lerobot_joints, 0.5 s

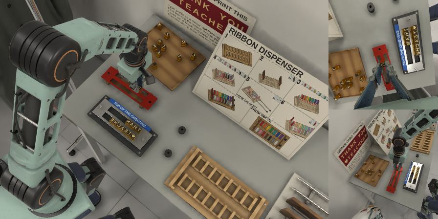R joints -21 26 2 116 -1 37 -82, 435 163 95, 2 0 -100, -97 -26 -2, 14. Torso joints 363. Camera 171 -299 1129, 25 30 -92, 81 -59 3
{"j1.pos": -20.5, "j2.pos": 25.7, "j3.pos": 1.7, "j4.pos": 115.8, "j5.pos": -1.4, "j6.pos": 37.4, "j7.pos": -81.9, "grip.pos": 10, "t1.pos": 363.3}

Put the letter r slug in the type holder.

{"j1.pos": -25.8, "j2.pos": 14.1, "j3.pos": 3.1, "j4.pos": 137.0, "j5.pos": -1.8, "j6.pos": 28.6, "j7.pos": -74.7, "grip.pos": 6, "t1.pos": 363.5}
